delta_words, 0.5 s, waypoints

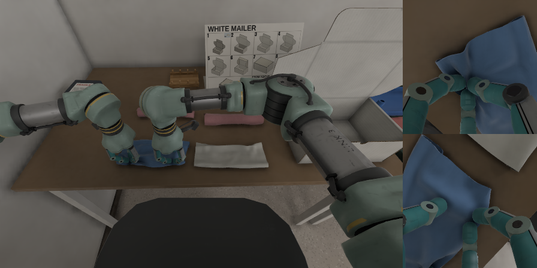R -96 504 314, 0 100 0, 0 0 -100, 25, tips 0 -38 147, 10 6 147, -10 6 147. L -243 514 325, 0 100 0, 0 0 100, 5, tips 0 5 145, 10 -8 147, -10 -9 147. Base. Head 0 50. Camera 533, 0 77 64, 100 0 0

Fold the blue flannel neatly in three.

R down 14 tipaway 0 close 1t500500500i499499499m501500499 L right 0 close 5t500496498i500503500m500503499 B500500500
